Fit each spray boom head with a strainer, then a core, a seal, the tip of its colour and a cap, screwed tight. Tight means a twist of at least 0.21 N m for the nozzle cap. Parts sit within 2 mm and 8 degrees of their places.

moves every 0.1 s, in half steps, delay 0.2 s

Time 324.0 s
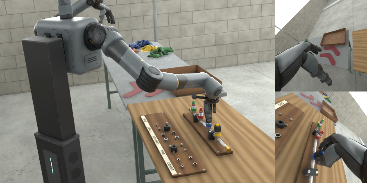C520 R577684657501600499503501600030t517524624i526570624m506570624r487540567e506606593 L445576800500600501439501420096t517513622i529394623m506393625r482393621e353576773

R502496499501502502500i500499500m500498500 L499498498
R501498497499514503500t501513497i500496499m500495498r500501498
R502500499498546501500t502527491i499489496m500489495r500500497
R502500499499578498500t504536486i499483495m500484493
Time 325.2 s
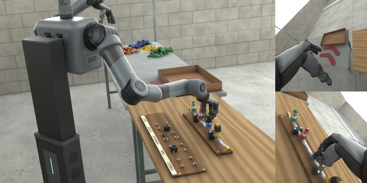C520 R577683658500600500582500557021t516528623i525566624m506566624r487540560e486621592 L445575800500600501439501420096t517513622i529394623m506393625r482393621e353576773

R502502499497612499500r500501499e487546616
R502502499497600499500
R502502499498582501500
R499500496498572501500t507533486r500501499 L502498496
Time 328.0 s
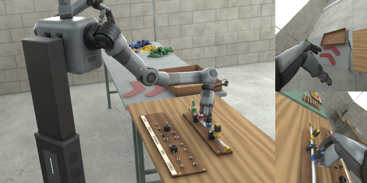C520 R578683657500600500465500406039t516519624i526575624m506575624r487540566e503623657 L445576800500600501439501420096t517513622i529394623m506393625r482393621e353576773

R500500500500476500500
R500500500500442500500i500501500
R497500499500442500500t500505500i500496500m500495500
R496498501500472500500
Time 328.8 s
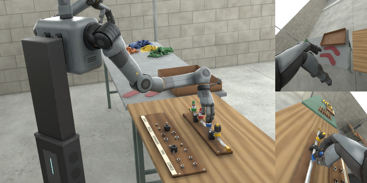C520 R578683657500600500498500400030t517523624i526571624m506570624r487540566e495629652 L445575800500600501439501420096t517513622i529394623m506393625r482393621e353576773

Ri500497500m500499500
Ri500497501
Ri500497501m500501500
Rt500501500i500501500m500499500
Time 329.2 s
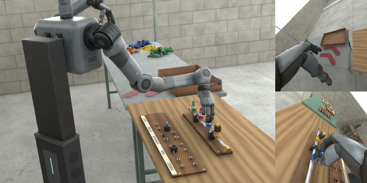C520 R578683657500600500498500400027t516523624i525567624m506567625r487540566e495629652 L445576800500600501439501420096t517513622i529394623m506393625r482393621e353576773

Rt501515497i500495498m500493498r500500499
Rt502522494i499491497m500489496r500500497
Rt502516496i499493498m500492497
Rt502518495i499491497m500490496r500500497
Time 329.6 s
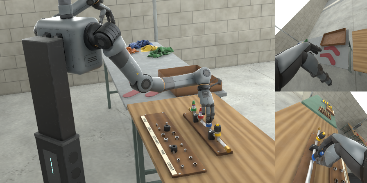C520 R578683658500600500498500400024t516525623i525566624m506566625r487540566e495629652 L445576800500600501439501420096t517513622i529394623m506393625r482393621e353576773

R499500498500510500500t503521494i499490497m500488495r500500497
R502500499500528500500t503525492i499488496m500487494
R502500499500540500500t504529490i499487496m500486494r500500497
R500498500500544500500t505532488i499486495m500484493r500500497
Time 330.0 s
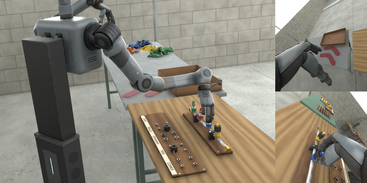C520 R578683657500600500492500400023t516526623i525565624m506565624r487541562e496629652 L445575800500600501439501420096t517513622i529394623m506393625r482393621e353576773

R498498501500534500500t507533487i499486495m500482492
Rt509533487r500501498
Rr500501498
hold
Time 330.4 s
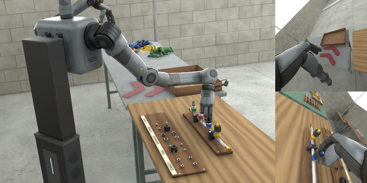C520 R579683657499600500466500406021t512527623i525564624m506566624r487541559e502623657 L445576800500600501439501420096t517513622i529394623m506393625r482393621e353576773

hold
Rt511532487r500501499
Rt511531489i499487496
Rt505515496i499494498m500491497
Rt499500500i500501500m500499500r500499501
Rt499499500m500501500
Rt500499500i500501500m500502500
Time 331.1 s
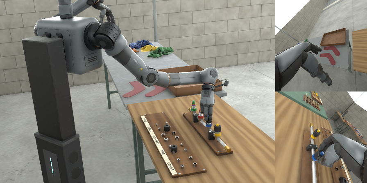C520 R579683657499600500466500406021t513527623i525564624m506566624r486542556e502623657 L445576800500600501439501420096t517513622i529394623m506393625r482393621e353576773

Rt500499500i500502500m500502500
Rt500497500i500503500m500503500
Rt502493500i501509500m500506500r500499504
Rt503494500i501509500r500499505
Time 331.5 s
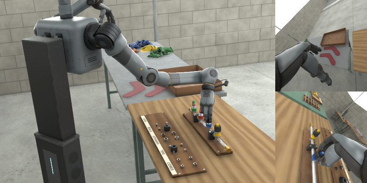C520 R579683657499600500466500406027t512524623i525567624m506569625r487541557e502623657 L445576800500600501439501420096t517513622i529394623m506393625r482393621e353576773

Rt504497500i500505500r500499506
Rr500500505
Ri500499501r500500504
Rr500500503
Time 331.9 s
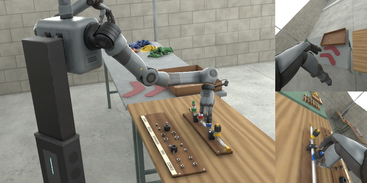C520 R579683658499600500466500406039t515519623i526575624m506574625r487540563e502623658 L445576800500600501439501420096t517513622i529394623m506393625r482393621e353576773

R501486497
R501466497
R492460491502490499500
R478470485500474500500
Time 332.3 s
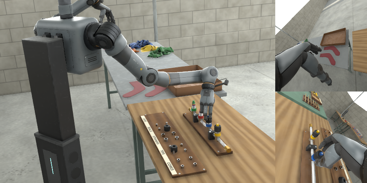C520 R579681657499600500466500406039t516519623i526574625m506574625r487540566e502623657 L445576800500600501439501420096t517513622i529394623m506393625r482393621e353576773

R462488475500456500500
R451504465500440500500
R446516461498434501500
R446520461498434501500 L499498498
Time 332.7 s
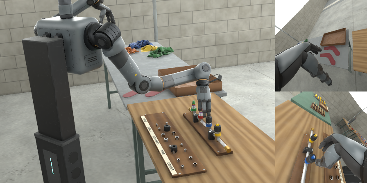C520 R573676653500600500490500400039t516519623i526574625m506574625r487540567e493630651 L445576800500600501439500420096t517513622i529394623m506393625r482393621e353576773

R447522463501434502500e406526404
R449522462501434502500e416510383
R451520458500434500500e430488357
R449522459500434500500e435468354
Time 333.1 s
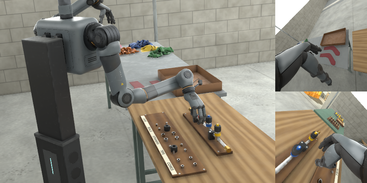C520 R561680645500600500541500409039t516519623i526574625m506574625r487540567e472639632 L445576800500600501439500420096t517513622i529394623m506393625r482393621e353576773

R445524460501432502500e431456373
R446522461501434502500e421452401
R449522462501434502500e426444412
R449522462500434500500e440430408
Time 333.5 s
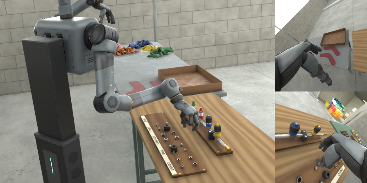C520 R549685636499600499581500441039t516519623i526574625m506574625r487540567e457634603 L445575800500600501439501420096t517513622i529394623m506393625r482393621e353576773

R448522460502434499500
R449524459503434501500
R456524462501440502500
R462524468501450502500
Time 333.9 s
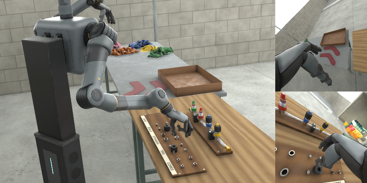C520 R538690627500600499599500488039t516519623i526574625m506574625r487540567e443619583 L445576800500600501439501420096t517513622i529394623m506393625r482393621e353576773

R473524477501464502500
R483522485500476500500
R492516491500488500500
hold
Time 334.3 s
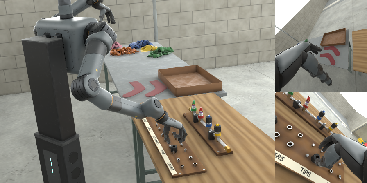C520 R530695621500600499597500522039t516519623i526574625m506574625r487540567e442605571 L445575800500600501439501420096t517513622i529394623m506393625r482393621e353576773

hold
hold
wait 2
R500502500
R500512500
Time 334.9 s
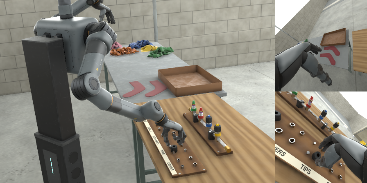C520 R529696621500600499597500525039t516519623i526574625m506574625r487540567e442603570 L445575800500600501439501420096t517513622i529394623m506393625r482393621e353576773

R500522500502500499500t501502501i500496500m500496500
R500524500t501504501i499494500m500494500
R500520500i499494500
R500510500t500505500i499494500m500494500
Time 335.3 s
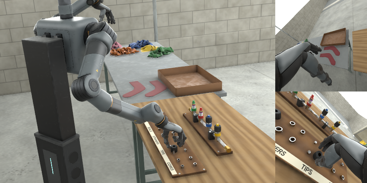C520 R529700621500600500597500525036t517520624i526573625m506573625r487540567e442605572 L445575800500600501439501420096t517513622i529394623m506393625r482393621e353576773

Rt500505500i499494500m500494500
Rt500506500i499493500m500494500
Rt500500499i500496499m500499499
Rt500507498i500496498m500497498r500500499
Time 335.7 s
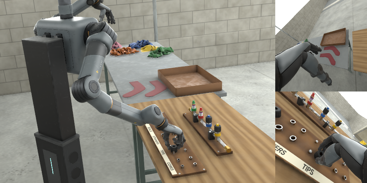C520 R529702621500600500597500525025t517524624i525566625m506566625r487540567e442607573 L445575800500600501439501420096t517513622i529394623m506393625r482393621e353576773

R499502498t501513497i500494498m500494497r500500497
Rt501516496
Rt501512497r500500497
R500496500r500500497
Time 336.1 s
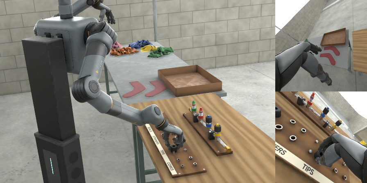C520 R529702621500600500597500525023t517525624i525565625m506565624r487540565e442607573 L445575800500600501439501420096t517513622i529394623m506393625r482393621e353576773

R500480500i499493498r500500497
R500462500r500500497e507470478
R500462500t501512498r500500497e509470477
R500470500t501512497m500494498e505478485
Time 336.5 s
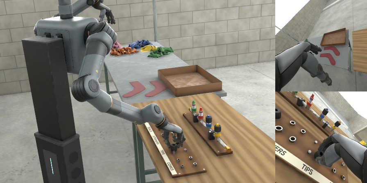C520 R529699621500600500597500525023t517526623i525565625m506565625r487540561e442606572 L445575800500600501439501420096t517513622i529394623m506393625r482393621e353576773

R500482500t501513497r500501498e501490494
Rr500501498
Ri499493498m500493498
Rt502514497r500501499
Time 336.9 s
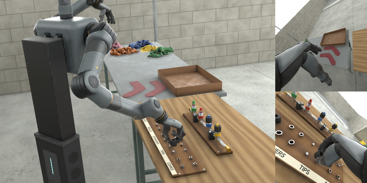C520 R529693621500600500597500525023t517526623i525564625m506565625r487541558e443601569 L445575800500600501439501420096t517513622i529394623m506393625r482393621e353576773

Ri499492498
Rm500493497r500502499
Rt502515496e489510509
Re469526525
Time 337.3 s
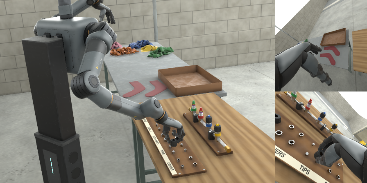C520 R529693621500600500597500525022t517526623i525564625m506565625r487542557e442601569 L445575800500600501439501420096t517513622i529394623m506393625r482393621e353576773

Re456536538
Re454540547
Re456542553
Re459542558
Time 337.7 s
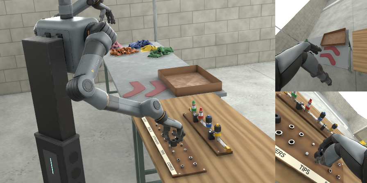C520 R529693621500600500597500525022t517526623i525564625m506565625r486543556e437606573 L445575800500600501439501420096t517513622i529394623m506393625r482393621e353576773

Re462540563
Re466538568
Re470538575
Re476536573
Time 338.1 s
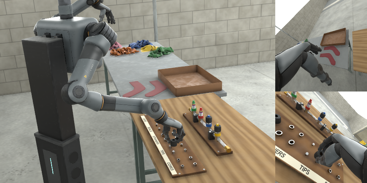C520 R529693621500600500597500525022t517526623i525564625m506565625r486543556e427614586 L445575800500600501439501420096t517513622i529394623m506393625r482393621e353576773

Re486522548
R500500500
hold
hold
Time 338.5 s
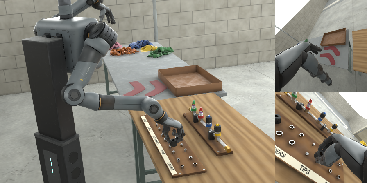C520 R529693621501600500597499525022t517526623i525564625m506565625r486543556e422621600 L445576800500600501439501420096t517513622i529394623m506393625r482393621e353577773

hold
R508486512500486500500e517488465
R516472525500472500500e537480435
R527470537500456500500e562476419
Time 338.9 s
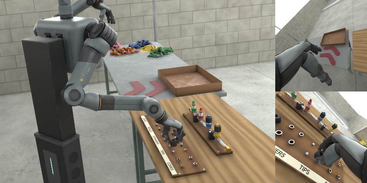C520 R530693621500600500596500527022t517526623i525564625m506565625r486543556e422621600 L445575800500600501439501420096t517513622i529394623m506393625r482393621e353577773

R533472547501444502500
R537476552501438502500
R539480556503436501500
R539480556502436499500
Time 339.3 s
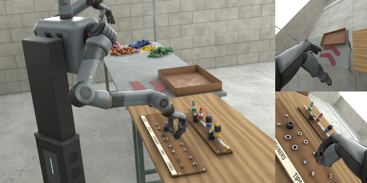C520 R536686630500600500581500559022t517526623i525564625m506565624r486543556e435616583 L445575800500600501439501420096t517513622i529394623m506393625r482393621e353576773

R538478559502436499500e630460468
R537480557501436502500e627466489
R539480556500436500500e621474507
R541480555502436499500e612486525
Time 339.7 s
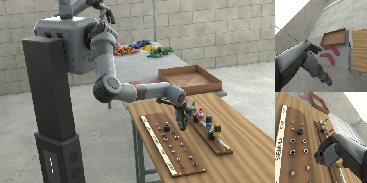C520 R543683643500600501543499590022t517526623i525564625m506565625r486543556e462607571 L445575800500600501439501420096t517513622i529394623m506393625r482393621e353576773

R539480556503436501500e600498540
R539478556503436501500
R539478556502436499500
R537480557500436500500
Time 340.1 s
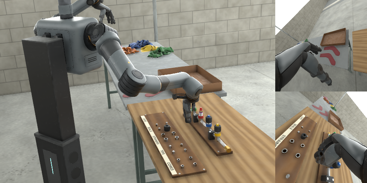C520 R552679655500600501495499600022t517526623i525564625m506565625r486543556e487604576 L445575800500600501439501420096t517513622i529394623m506393625r482393621e353576773

R536480555500438500500
R538478554501438497500
R538480554501436497500
R536482555499438498500
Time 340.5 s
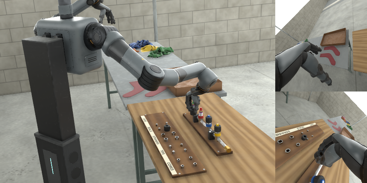C520 R560674667500600502449498586022t517526623i525564625m506565625r486543556e506605592 L445575800500600501439501420096t517513622i529394623m506393625r482393621e353576773

R533484555500440500500
R531488547500448500500e547482601
R526492540501458497500e533482586
R519500526501470497500
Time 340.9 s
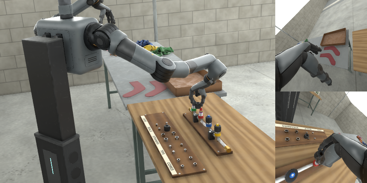C520 R568671679500600503415498553022t517526623i525564625m506565625r486543556e520604615 L445575800500600501439501420096t517513622i529394623m506393625r482393621e353576773

R508506516499482498500t501515496i499491497
R504504507499492498500
hold
R501500497
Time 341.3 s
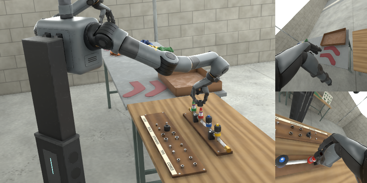C520 R571671684500600502406499535022t517526623i525564625m506565624r486543556e525602630 L445576800500600501439501420096t517513622i529394623m506393625r482393621e353576773

R500500500
hold
R498500501
hold
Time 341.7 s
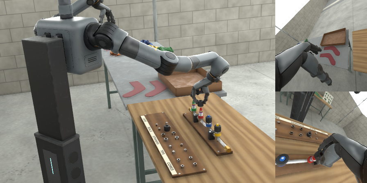C520 R571671684501600502406500534022t517526623i525564625m506565624r486543556e525602631 L445575800500600501439501420096t517513622i529394623m506393625r482393621e353576773

hold
R502508499
R503516498
R502520499
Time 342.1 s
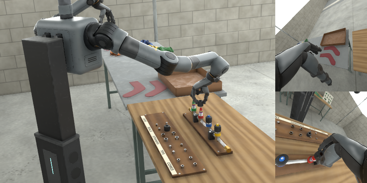C520 R571671684501600502406500535022t517526623i525564625m506565624r486543556e525602631 L445575800500600501439501420096t517513622i529394623m506393625r482393621e353576773

R500520500
R500526500
R500530500
R498530501
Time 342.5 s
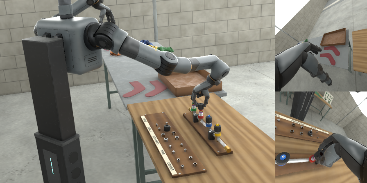C520 R572676684500600502406500535022t517526623i525564625m506565624r486543556e525603633 L445575800500600501439501420096t517513622i529394623m506393625r482393621e353576773

R498524501
R500512500
hold
hold
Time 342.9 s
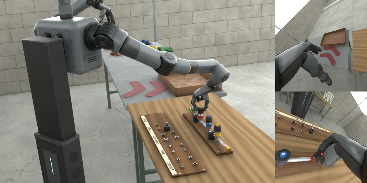C520 R572682684501600502406500535022t516525623i525564624m506565624r486543556e524604638 L445575800500600501439501420096t517513622i529394623m506393625r482393621e353576773

R498502501500544500500t503519495i499491497m500493498
R498502501501588502500t503521494i499490497m500492497
R498502501503604501500
R500502500501608502500e458518384
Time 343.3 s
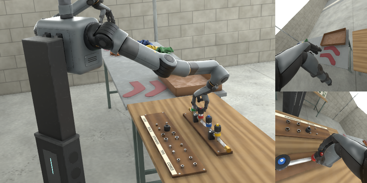C520 R572682684501600502416500555022t517525623i525563624m506564624r486543556e523605634 L445576800500600501439500420096t517513622i529394623m506393625r482393621e353576773

R501502502501608502500
R501502502501608502500
R499502503503602501500e436530435
R501504502502596499500e428550463
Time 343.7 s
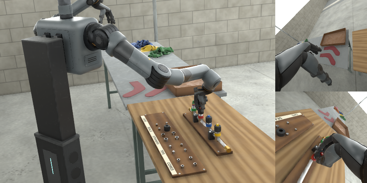C520 R572682685501600501482500598022t516526623i525564625m506565624r486543556e515609609 L445575800500600501439501420096t517513622i529394623m506393625r482393621e353576773

R502502503502596499500
R502502503502598499500e418572518
R502502503502602499500
R501502502500606500500
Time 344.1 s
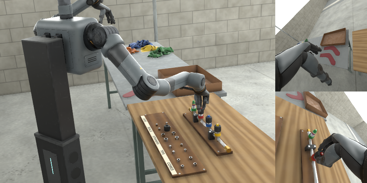C520 R572682685501600501553499585022t516526623i525564625m506565624r486543556e501618600 L445575800500600501439501420096t517513622i529394623m506393625r482393621e353576773

R503502501499608498500
R503502501499610498500
R502502499499610498500
R502502499497608499500e504508600
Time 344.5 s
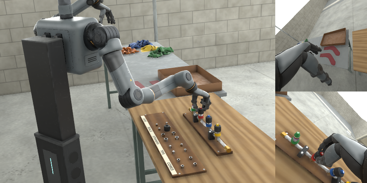C520 R572682685500600501598499521022t516526623i525564625m506565624r486543556e483634615 L445575800500600501439501420096t517513622i529394623m506393625r482393621e353576773

R502502499498608501500e530492590
R502502499498610501500e549482585
R501500497497610499500
R501500497497608499500e549460600
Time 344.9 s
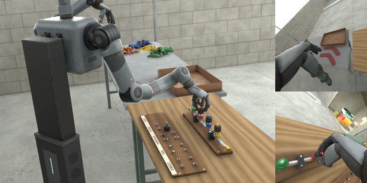C520 R573682685500600501582501443022t516526623i525564625m506565624r486543556e483636637 L445575800500600501439501420096t517513622i529394623m506393625r482393621e353576773

R502500499497608499500
R502498496498604501500 L502500499
R501498497500578500500t502510498i500494499m500495499
R499498498500536500500t501500500i500501500m500499500
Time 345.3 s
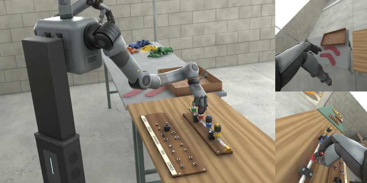C520 R573682685500600500514500401022t516526623i525564625m506565624r486543556e494628658 L445576800500600501439501420096t517513622i529394623m506393625r482393621e353576773

R499498498500510500500t500499500m500501500
R500498500t500498500i500502500m500501500 L496498498
Rt500499500i500502500m500502500
R501500502500498500500t500498500i500503500m500503500
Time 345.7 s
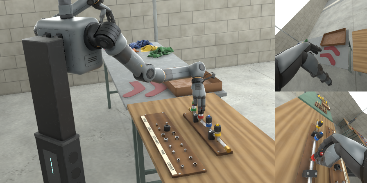C520 R573682684499600500487500401025t516524623i525565625m506566625r486543556e499621666 L445575800500600501439501420096t517513622i529394623m506393625r482393621e353576773

Rt501494500i501508500m500508500r500498504
Rt501495500r500497506
Rt501497500r500498507
Rr500499506
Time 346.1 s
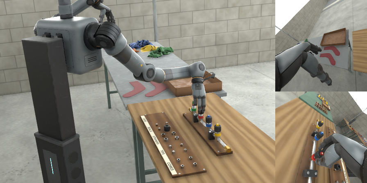C520 R573682685499600500488499401034t516520623i526571625m506572625r487542558e500621666 L445575800500600501439501420096t517513622i529394623m506393625r482393621e353576773

Rr500500504
Rr500500503
hold
hold
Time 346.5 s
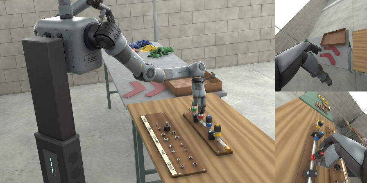C520 R573682684499600500488500401039t517518623i526574625m506575625r487540566e500621666 L445575800500600501439501420096t517513622i529394623m506393625r482393621e353576773

R500500500500456500500
R500500500500412500500
R494502499500396500500
R493500500500394500500e453550395
R496500501500394500500
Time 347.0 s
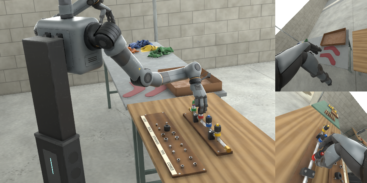C520 R573682685500600499520500402039t517518623i526574625m506575625r487540566e494627659 L445576800500600501439500420096t517513622i529394623m506393625r482393621e353576773

R498502501501392502500
R499502503501392502500
R498500501501394502500e495494386
R500500500501394502500
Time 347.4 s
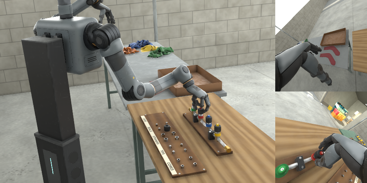C520 R572682685500600499585500448039t517518623i526574625m506575625r487540566e485636636 L445575800500600501439501420096t517513622i529394623m506393625r482393621e353576773

R500500500503392501500
R502498499503392501500e547446400
R503498498503394501500
R503498498502402503500
